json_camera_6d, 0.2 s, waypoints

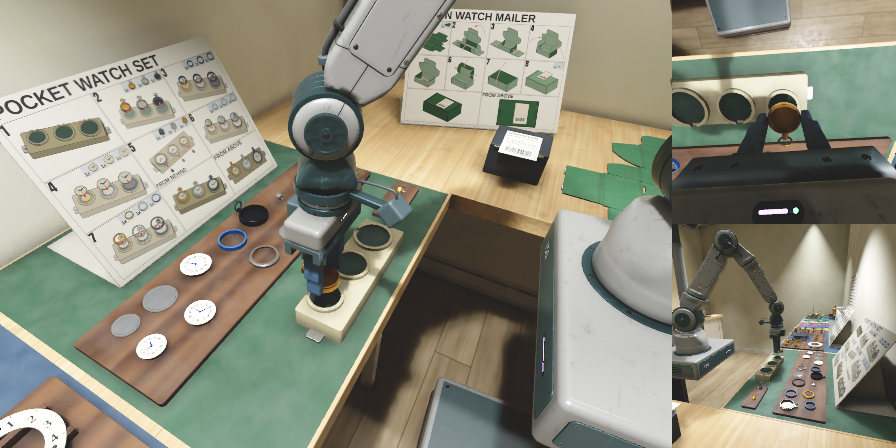R -15 66 520, -2 77 64, -46 56 -69, 43. Base. Camera 468, 2 -77 -64
{"arm": {"position": [-0.015, 0.066, 0.520], "rotation": [0.889, 0.311, -0.337, -0.458, 0.563, -0.688], "gripper": 0.043}, "base": [0.000, 0.000, 0.000]}

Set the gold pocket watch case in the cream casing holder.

{"arm": {"position": [-0.015, 0.075, 0.527], "rotation": [0.888, 0.310, -0.339, -0.458, 0.563, -0.688], "gripper": 0.038}, "base": [0.000, 0.000, -0.001]}
